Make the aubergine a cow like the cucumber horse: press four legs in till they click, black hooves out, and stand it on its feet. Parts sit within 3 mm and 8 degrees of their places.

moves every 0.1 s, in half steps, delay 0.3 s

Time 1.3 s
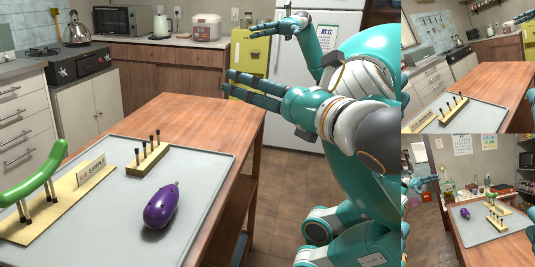C526 R557539517443507418419508558126t500425646i512574647m488574647e631596578 L528544383460507592587535535126t500575645i512426647m488426647e600597339

hold
B499501500
B497504498
B494509497
B491514495
B488518494
B485522492
B483526491
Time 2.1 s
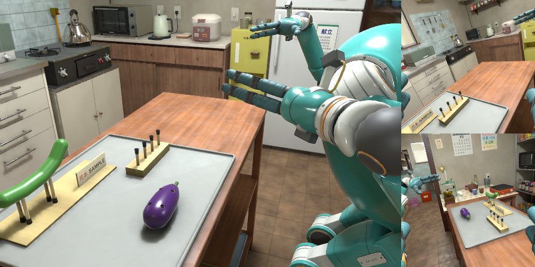C526 R557539515442507419419508558126t500425646i512574647m488574647e632596573 L528544381461507592587535534126t500575645i512426647m488426647e599597335

B481529490
B480531489
B478534488
B477536488
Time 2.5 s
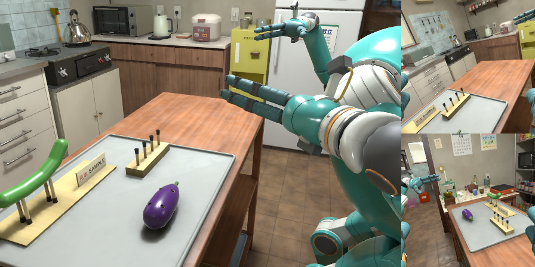C526 R560539504440507420420508560126t500425646i512574647m488574647e636596560 L527544371463507593588535532126t500575645i512426647m488426647e597597323

B476537487
B475537487
B475537487
B476537487
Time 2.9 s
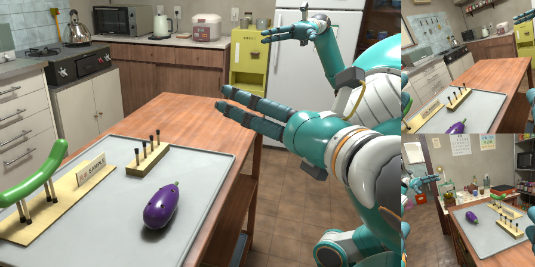C526 R562539488438507422423508563126t500425646i512574647m488574647e641596541 L525544356467507594589535529126t500575645i512426647m488426647e593597305

B477537487
B477535488
B478533489
B480530489
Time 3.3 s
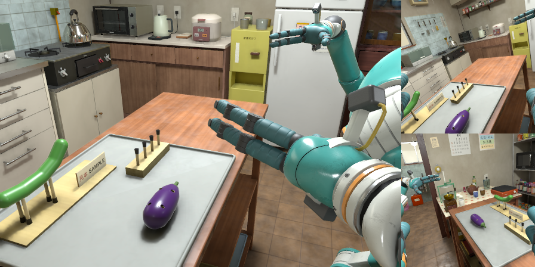C526 R565539470434507425425508566126t500425646i512574647m488574647e646596520 L523544340470507595590535525126t500575645i512426647m488426647e588597287

B483527490
B485524492
B487520493
B489516494
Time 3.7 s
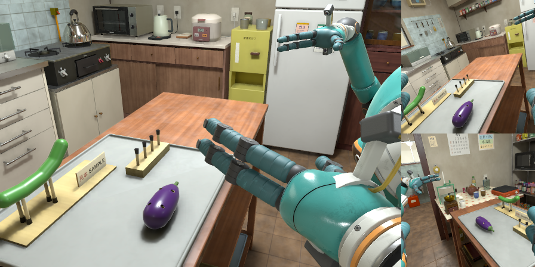C526 R567538455432507427428508569126t500425646i512574647m488574647e649596503 L520544327474507596591535522126t500575645i512426647m488426647e583597272

B492511496
B495507498
hold
hold
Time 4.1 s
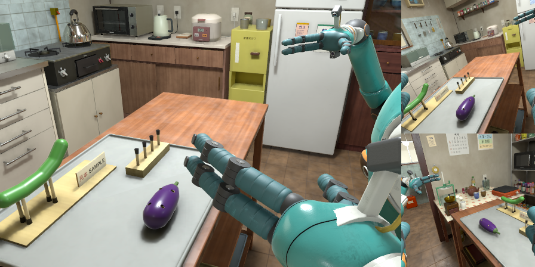C526 R567539446430507429429508570126t500425646i512574647m488574647e650596494 L518544319476507597592535520126t500575645i512426647m488426647e581597264

hold
hold
hold
R485504502501502496500t500504500i500496500m500496500 L494508507498502499500t500496500i500504500m500504500
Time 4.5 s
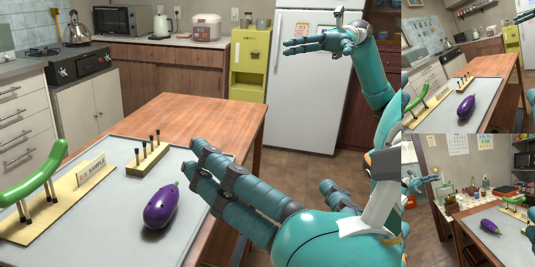C526 R567539446430507429429508570126t500425646i512574647m488574647e650596493 L518544318476507597592535520126t500575645i512426647m488426647e581597263

R465512506501506490500t500512500i500488500m500488500 L486516519497504497500t500488500i500512500m500512500
R438520511501510484500 L474526530493506494500t500488500i500512500m500512500
R419524513502514480500t500510499i500490499m500490499 L466536538490508491500t500490500i500511500m500511500
R408528514505518476500t500507499i500490499m500490499 L459544548488512490500t500493500i500511500m500511500
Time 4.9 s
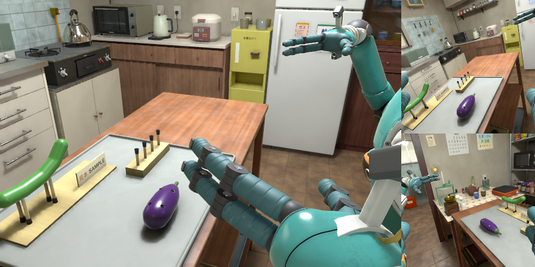C526 R565539446430509430430509571126t500428646i512571647m488571647e649594494 L517545319477508597592535519126t500572646i512429647m488429647e579597263

R401530516506518475500t500506500i500489500m500489500e446446528 L455548553488512490500t500495500i500511500m500511500e452486488
R399530518504518474500t500506500i500488500m500488500e434454520 L454550555486512490500t500495500i500511500m500511500
R397532517504520472500t500506500i500487500m500487500e425452515 L454550555486512490500t500494500i500511500m500511500
R397532517504520472500t500508500i500489500m500489500 L452550555486512490500t500492500i500504500m500504500
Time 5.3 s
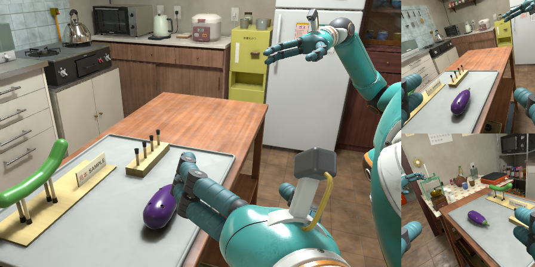C526 R547545449425523438440518578098t500441645i512556646m488556646e641583500 L509553328485516598595529509098t500559646i512444647m488444647e570596261

R397532517504520474500t500508500i500495500m500495500 L452552555486512490500t500491500i500504500m500504500
R397530517504520474500t500509500i500497500m500497500 L454552555486512490500t500491500
R397532515504518472500t500509500 L454550555486510490500t500495500i500508500m500508500
R397532515504518472500t500506500i500492499m500492499 L452550555486510490500t500501500i500501500m500501500e424474511
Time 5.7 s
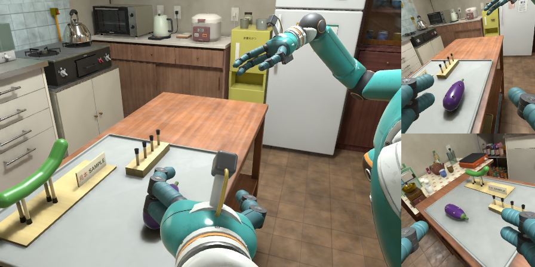C526 R525553452424540449456526586076t500449645i512542646m488542646e623574502 L499565340497526596598522497080t500551646i512455647m488455647e555592260

R395532515504520474500t500499500i500499500m500499500 L452552555486512490500t500499500e423472514
R395532515504520474500t500505500i500497500m500497500 L454552555486512490500t500490499i500507499m500507499e420474522
R397532515504518474500t500502500i500503501m500503501 L455550553486510490500t500498500i500499500m500499500e423476527
R406528514503516476500 L461542547488510490500t500501500i500498500m500498500e433480528
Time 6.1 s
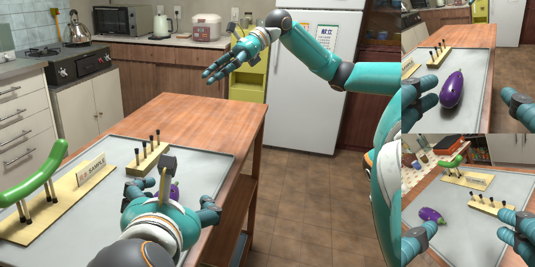C526 R502560456428557461474530592062t500458646i512537646m488537646e603566497 L488576353508536593598513486071t500546646i512459647m488459647e539588262

R417524511502516478500i500502500m500502500 L468534538490508493500e443484529
R433522509503514482500 L474528532493506496500e457488525
R448518505504510487500 L480524525495504496500
R470510502 L490512514497502497500
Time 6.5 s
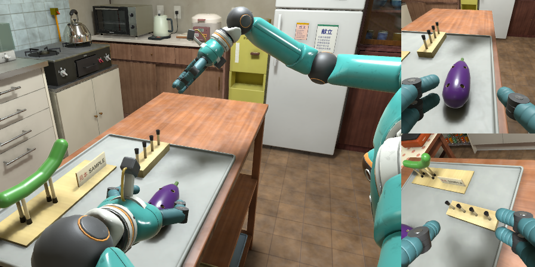C526 R482567460436571471492531595062t500460646i512539647m488539647e584557486 L479586364519543588597503477068t500543646i512458647m488458647e523583268

R490502499501502498500 L497504503
hold
hold
R500506500t500504500i500496500m500496500 L502510507
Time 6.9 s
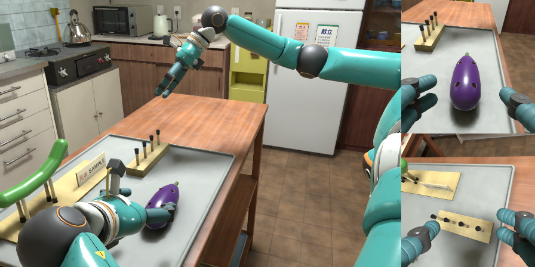C526 R472570461440577476500530595063t500460646i512540647m488540647e577552480 L475590368523545586597500474070t500544646i512457647m488457647e519582271

R500510500t500512500i500488500m500488500 L503522518
R499516498t500512500i500488500m500488500 L507534527
R499522496t500512500i500488500m500488500 L507542533t500497500i500503500m500503500
R500528494t500512500i500488500m500488500 L507542533t500494499i500505499m500505499
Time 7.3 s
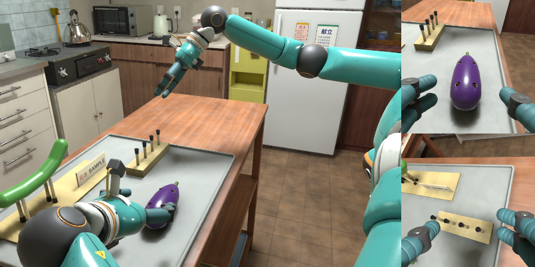C526 R473571461440577476500530595059t500462646i512538647m488538647e577553480 L476592369523545586597500475070t500544646i512457647m488457647e519583272

R502534494t500505500i500495500m500495500 L508536529t500497500i500502500m500502500
R502540494t500509497i500493498m500493498 L506530523t500492499i500506500m500506500
R500542494t500504500i500497500m500497500 L506524516t500496500i500504500m500504500
R500540494i500496500m500496500 L502514509t500495500i500505500m500505500
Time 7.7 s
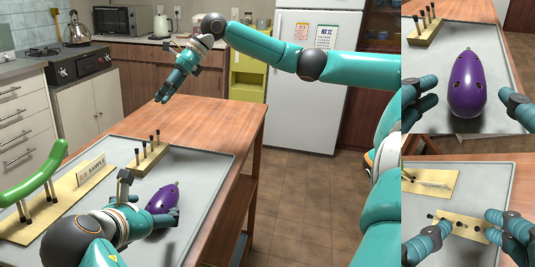C526 R472576460440577476500530595028t500477646i512523647m488523647e578557480 L477600376523545586597500475063t500540645i512461646m488461646e518587275

R500536494t500499501i500499501m500499501 Lt500495500i500505500m500505500
R499530496t500512495i500491497m500491497 L501502498i500505500m500505500
R499524496t500501500i500498500m500498500 Lt500495500i500505500m500505500
R501518498t500507498i500495499m500495499 Lt500495499
